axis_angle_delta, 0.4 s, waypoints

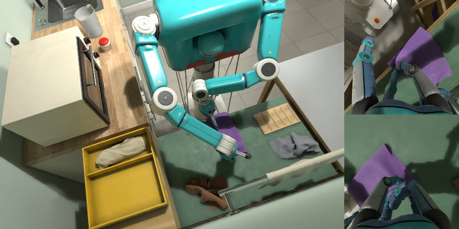R 526 -48 783, -7 24 -97, 9 -96 -25, 0, tips 0 -1 117, -17 0 78, 0 10 123, 11 0 101. L 305 -68 785, 20 19 -96, -9 98 18, 0, tips 0 3 125, 75 0 122, 0 -9 128, -76 0 122. Base. Camera 774 -262 1773, -48 0 -88, 25 96 -14

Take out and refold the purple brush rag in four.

right position: 0.5 -0.1 -0.7; gripper: 0.0; thumb: 0.0 0.5 -0.4; index: 0.0 0.0 0.1; middle: 0.0 -1.2 -0.6; ring: 0.2 0.0 -0.3
left position: 0.0 -0.5 -0.8; gripper: 0.0; thumb: 0.0 -2.2 -1.5; index: 0.0 0.0 0.0; middle: 0.0 3.7 -2.5; ring: 0.0 0.0 0.0
base: 0.0 0.0 0.0
